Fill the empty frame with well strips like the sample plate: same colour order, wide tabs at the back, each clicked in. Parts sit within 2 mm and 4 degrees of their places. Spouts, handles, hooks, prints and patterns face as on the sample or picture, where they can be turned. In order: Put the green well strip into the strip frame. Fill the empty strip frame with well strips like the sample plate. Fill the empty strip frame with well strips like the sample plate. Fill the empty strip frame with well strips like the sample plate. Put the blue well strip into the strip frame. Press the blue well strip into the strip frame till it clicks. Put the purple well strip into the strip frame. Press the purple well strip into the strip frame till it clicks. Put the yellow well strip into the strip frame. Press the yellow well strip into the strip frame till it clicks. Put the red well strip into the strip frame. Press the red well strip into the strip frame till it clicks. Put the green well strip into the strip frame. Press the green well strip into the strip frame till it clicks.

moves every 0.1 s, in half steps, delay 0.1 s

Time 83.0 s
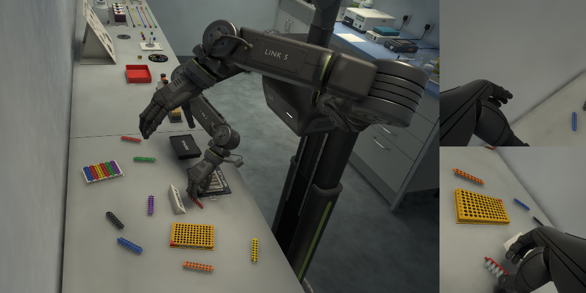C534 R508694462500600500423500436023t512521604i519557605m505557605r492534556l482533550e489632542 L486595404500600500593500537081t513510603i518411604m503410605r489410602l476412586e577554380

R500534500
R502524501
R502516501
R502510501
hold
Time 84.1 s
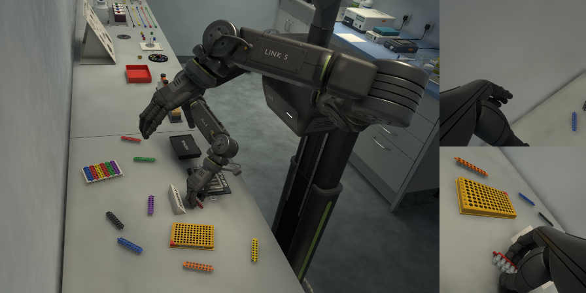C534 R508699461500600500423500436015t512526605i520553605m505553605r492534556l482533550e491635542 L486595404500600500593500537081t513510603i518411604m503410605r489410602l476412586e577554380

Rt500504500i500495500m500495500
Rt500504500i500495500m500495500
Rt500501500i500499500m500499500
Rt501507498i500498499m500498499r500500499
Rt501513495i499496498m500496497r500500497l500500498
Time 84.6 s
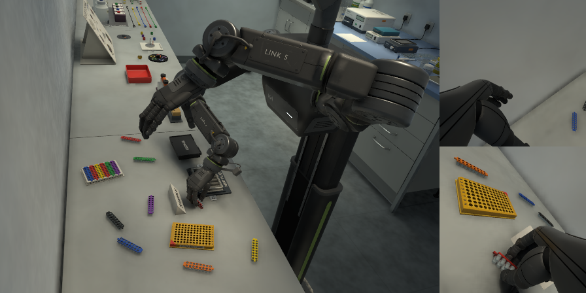C534 R507699461500600500423500436009t512528605i520550606m505550606r492534556l482533550e491635542 L486595404500600500593500537081t513510603i518411604m503410605r489410602l476412586e577554380

Rt502515494i499494497m500494496
Rt501513495l501500498
Rt501513496i499492498m499492497r500500498l501500498
R500496503i499492498r500500498
R500484503498498499500r500500498l500500498e492486501
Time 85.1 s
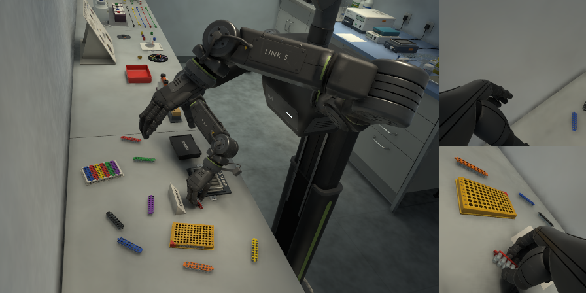C534 R507699461500600500423500436007t513530604i520550605m505550605r492534552l483533547e491635542 L486595404500600500593500537081t513510603i518411604m503410605r489410602l476412586e577554380

R499466504498496499500e485476504
R489440512500492500500t501514495r500500498l500500498e474458518
R475420524500486500500e469440539
R447420545500480500500e470424572
R421436564500478500500r499501498l500501499e477416599
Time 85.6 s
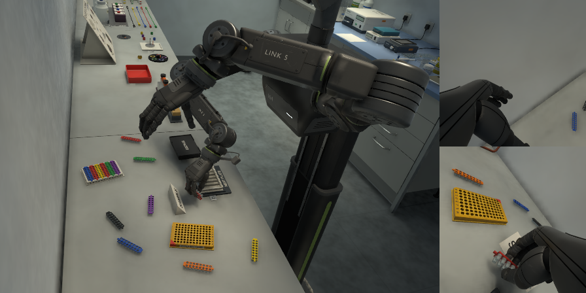C534 R503687465500600499428499430007t512530604i520549605m505549605r492534549l482533544e486626548 L486595404500600500593500537081t513510603i518411604m503410605r489410602l476412586e577554380

R402462579500476500500e490420615
R395482586500476500500e503426614
R395502586500476500500e513438601
R397518583500476500500e517450582
R410546573500478500500t502514495r500501499l500501499e515474553
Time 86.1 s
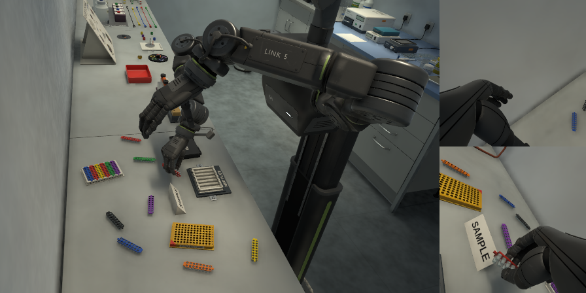C534 R484683480500600500441500419007t512530604i520549605m505549605r491535548l482534544e485613567 L486595404500600500593500537081t513510603i518411604m503410605r489410602l476412586e577554380

R427566558500478500500e509494524
R453572537500482500500e503510502
R477564518500486500500e500518490
R494546505e499520487
R502530501500496500500e500516490
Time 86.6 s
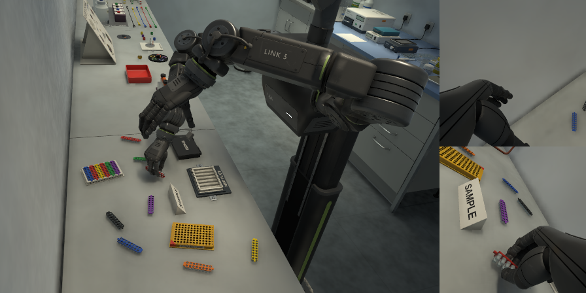C534 R471696489501600500453500412007t513530604i520549605m505549605r491535547l482535543e487611573 L486595404500600500593500537081t513510603i518411604m503410605r489410602l476412586e577554380

R503516502e499508492
Re499504494
hold
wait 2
Rt501511497i499494498m500495498r500501500
Rt500504499i500498499m500498499r500501500
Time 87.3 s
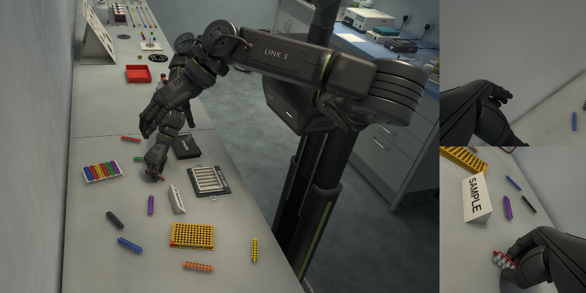C534 R471699490501600500453500411007t513530604i520549605m505549605r491535547l482535543e487613572 L486595404500600500593500537081t513510603i518411604m503410605r489410602l476412586e577554380

Rt500499500i500501500m500501500r500499500
Rt500499500i500502500r500499500
Rt500498500i500502500m500502500
Rt500498500i500503500m500503500
Rt500494500i500505500m500506500r500500501l500499501
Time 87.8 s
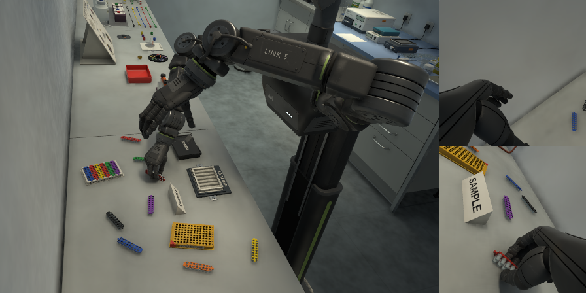C534 R471700490501600500453500411012t512527605i520552605m505552605r492535547l482535543e488613572 L486595404500600500593500537081t513510603i518411604m503410605r489410602l476412586e577554380

R503498500t500490500i500510500m500511500r500498502
Rt500485500i500514500m500515500r500499505l500498504
Ri500512500l500499503
Rr500500503l501499505
Rm500502500r500500502
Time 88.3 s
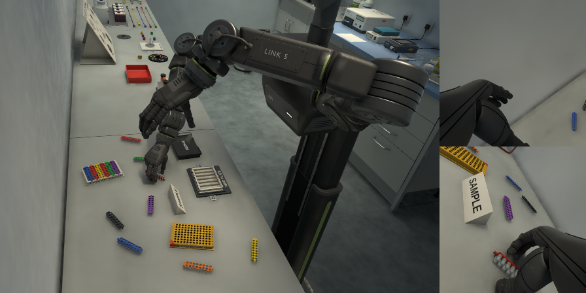C534 R471699490501600500453500411042t512512605i520567605m505567605r492534552l482533547e488613572 L486595404500600500593500537081t513510603i518411604m503410605r489410602l476412586e577554380

Rr500500502l501500503
hold
R500498503r500500502l500500501
R500496517
R499492532500500503500
R502492534
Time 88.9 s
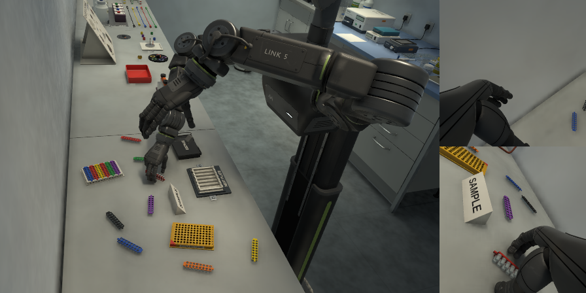C534 R471699491501600500454500411044t512511605i520568605m505568605r492534555l482533550e488612574 L486595404500600500593500537081t513510603i518411604m503410605r489410602l476412586e577554380

R505494526
R508494516
R509492512
R507492510
R508490513
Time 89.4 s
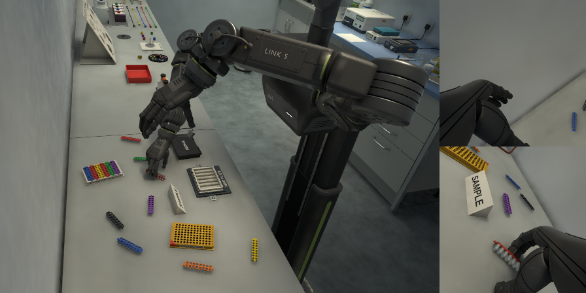C534 R472698496499600500453500411044t512511605i520568605m505568605r492534555l482533550e490611578 L486595404500600500593500537081t513510603i518411604m503410605r489410602l476412586e577554380

R508490513
R508488513
R505484506
R500476500
R493470492
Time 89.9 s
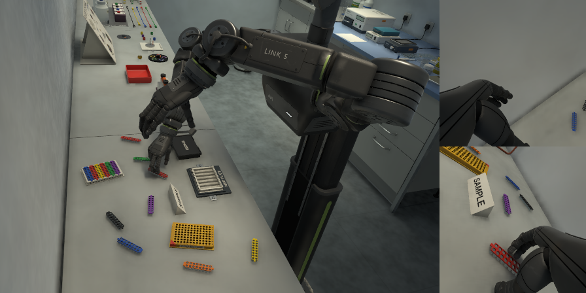C534 R473695498499600500453500412044t512511605i520568605m505568605r492534555l482533550e491609580 L486595404500600500593500537081t513510603i518411604m503410605r489410602l476412586e577554380

R485468489
R481466489
R481468489
R489476492
hold
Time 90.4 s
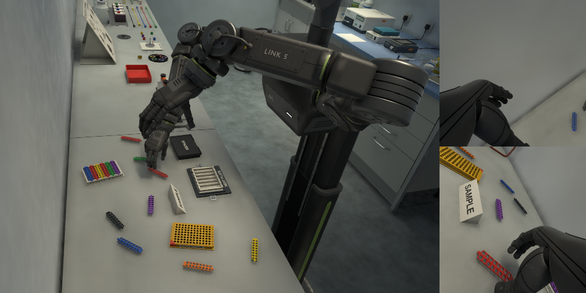C534 R469689495499600500454500411044t512511605i520568605m505568605r492534555l482533550e489604579 L486595404500600500593500537081t513510603i518411604m503410605r489410602l476412586e577554380

R500496500
hold
hold
R497502500t500505500i500495500m500495500
R496506499501502498500
R496506499t500505500i500495500m500495500
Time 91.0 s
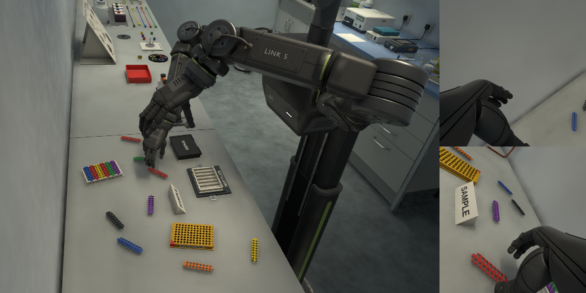C534 R468688495500600500453500411040t512513605i520566605m505566605r492534555l482533550e489604579 L486595404500600500593500537081t513510603i518411604m503410605r489410602l476412586e577554380

Rt500505500i500495500m500495500
Ri500498500m500498500
Rt501509498i499496499m500496499r500500499l500500499
Rt500502500i500499500m500499500r500500501l501500500
Rl500500501
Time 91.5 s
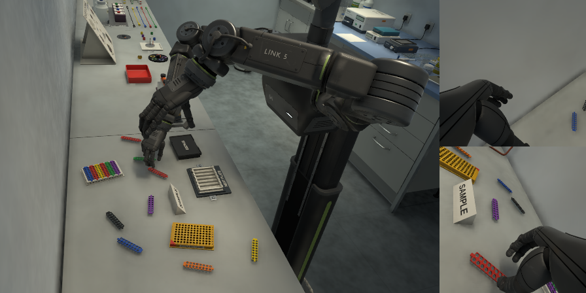C534 R468689495500600500453501412026t513521604i520560605m505560605r492534555l482533550e488604578 L486595404500600500593500537081t513510603i518411604m503410605r489410602l476412586e577554380

Rt500497501r500500501l500500501
hold
R503498500t500499500
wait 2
R504516501497500500500
R504534501
R504544501e498528486
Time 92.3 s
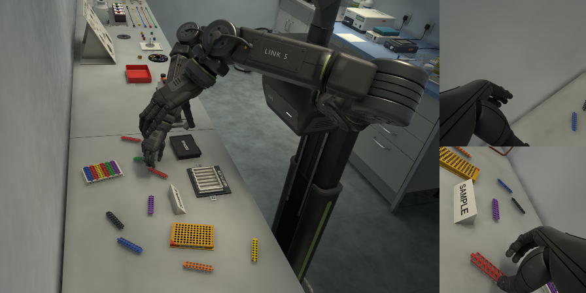C534 R468691495500600499453500412028t513519605i520560605m505560605r492534556l482533550e489606578 L486595404500600500593500537081t513510603i518411604m503410605r489410602l476412586e577554380

R503542500
R503534500
R503524500
R503516500
R502510501
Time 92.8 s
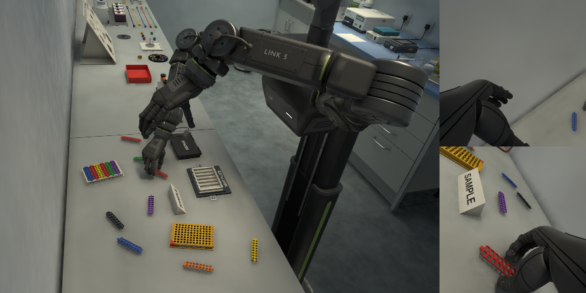C534 R468698495500600499453499412028t513519605i520560605m505560605r492534556l482533550e489611576 L486595404500600500593500537081t513510603i518411604m503410605r489410602l476412586e577554380

hold
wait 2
Rt500504500i500497500m500497500
Rt500506500i500492500m500492500
Ri500495500m500495500
Rt500505500i500495500m500495500
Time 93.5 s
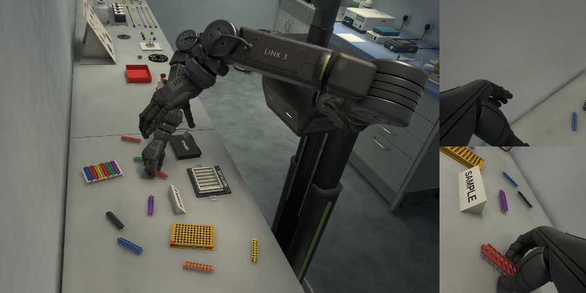C534 R468699495500600499453499412020t513523605i520555605m505555605r492534556l482533550e489611576 L486595404500600500593500537081t513510603i518411604m503410605r489410602l476412586e577554380

Rt500505500i500495500m500496500
Rt500502499i500498499m500499499
Rt500508497i499496498m500497498r500500499l500500499
Rt501514495i499495498m500495497r500500497l501500498
R502496501t501515495i499494498m500493497
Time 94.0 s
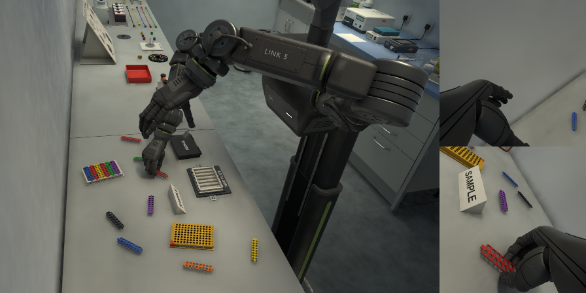C534 R468699495500600499453499412014t513526604i520552605m505553605r492534555l482533550e489611576 L486595404500600500593500537081t513510603i518411604m503410605r489410602l476412586e577554380

R503478500502496501500l501500498
R507454498500490503500i499493498r500500498l501500498
R522428494502478507500r500500498
R543412489502466507500r500500498l500500498
R572422483504458508500e490432497
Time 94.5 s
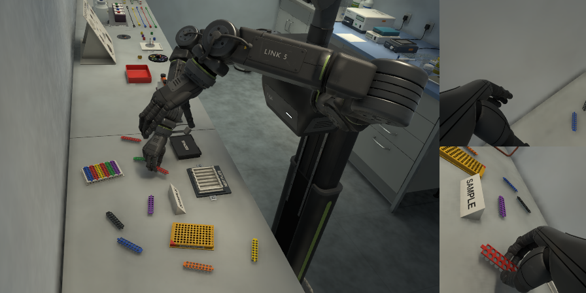C534 R469693494499600500458499409013t513527604i520552605m506552605r492533552l483533547e488606577 L486595404500600500593500537081t513510603i518411604m503410605r489410602l476412586e577554380

R595440475504454508500t502513496r500500498l500500498e490452490
R611466470503454510500e489478482
R618482468503454510500e488500476
R621496467501454508500r500501498l500501498
R620502469501454508500
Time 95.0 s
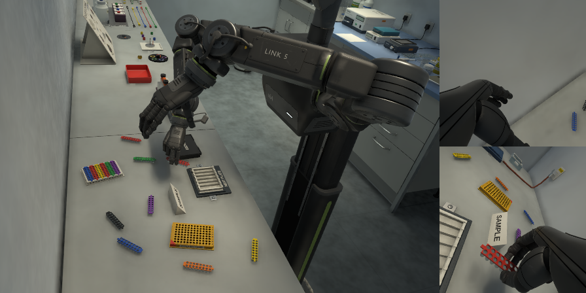C534 R490681489490600501492500400013t513527604i520552605m506552605r492533550l482533545e486599574 L486595404500600500593500537081t513510603i518411604m503410605r489410602l476412586e577554380

R618516470500454510500
R610528472498454509500
R580542479498460509500m499494498r499501499l500501499
R548548488498470506500
R521538498498482503500
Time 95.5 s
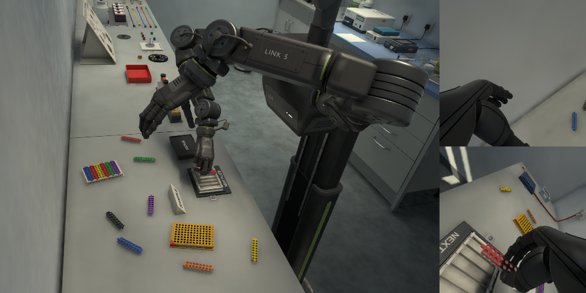C534 R512686483484599496524500403013t513527604i520552605m505552605r492535548l482534543e484608565 L486595404500600500593500537081t513510603i518411604m503410605r489410602l476412586e577554380

hold
R503506502500496500500r500501499
hold
hold
hold
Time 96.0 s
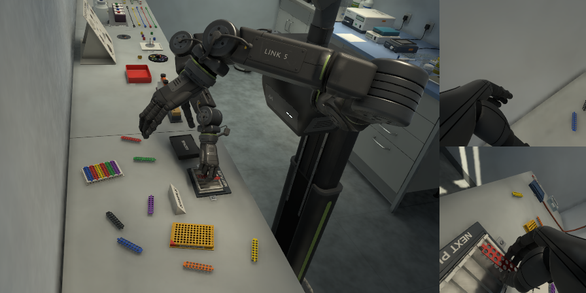C534 R513690483483598495530500405013t513527604i520552605m505552605r491536547l482535543e484609564 L486595404500600500593500537081t513510603i518411604m503410605r489410602l476412586e577554380

R499500502499500492500
R500502503498500486500
R500504503498498486500
R503506502500498490500
R502508501
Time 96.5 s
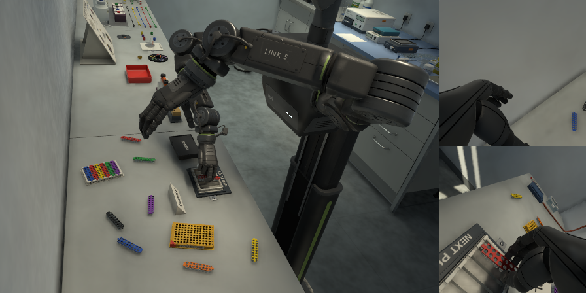C534 R513691483490599494531498405013t513527604i520552605m505552605r491536547l482535542e483608564 L486595404500600500593500537081t513510603i518411604m503410605r489410602l476412586e577554380

R502510501
R502512501
R502514501
R502512501
R502508501
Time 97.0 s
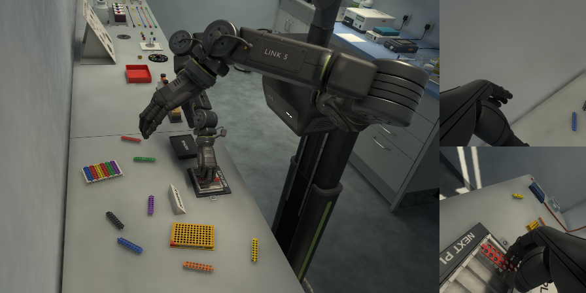C534 R513693483491599495531497405013t513527604i520552605m505552605r491536547l482535542e483609563 L486595404500600500593500537081t513510603i518411604m503410605r489410602l476412586e577554380

hold
hold
hold
Rt500507498i499496499m500497499
Rt501500500i500499500m500499500
Rt500499500i500501500m500501500
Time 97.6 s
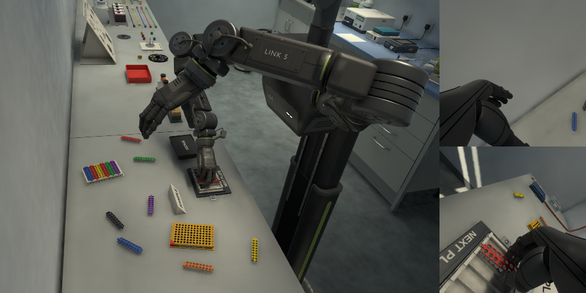C534 R513694483491599494531497405013t513527604i520552605m505552605r491536547l482535542e483610563 L486595404500600500593500537081t513510603i518411604m503410605r489410602l476412586e577554380

Rt500498500i500502500m500502500
Rt500498500i500503500m500503500
hold
Rt500499500i500502500m500502500r500499501l500500501
Rt500499500m500502500r500498503
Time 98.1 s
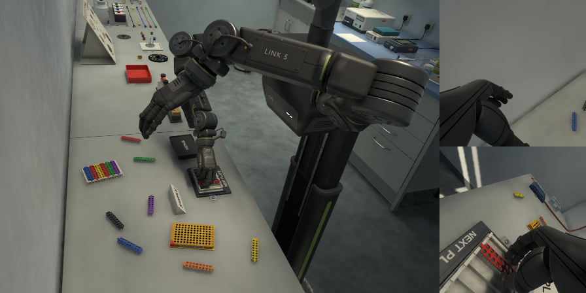C534 R513694483491599495531497405019t513523604i520555605m505555605r491536547l482535542e483610563 L486595404500600500593500537081t513510603i518411604m503410605r489410602l476412586e577554380

Ri500501500r500499505l500499503
Rt500499500r500499504l501497504
Ri500501500l501498505
Rt500499500r500501503l500500503
Rr500501503l500500502
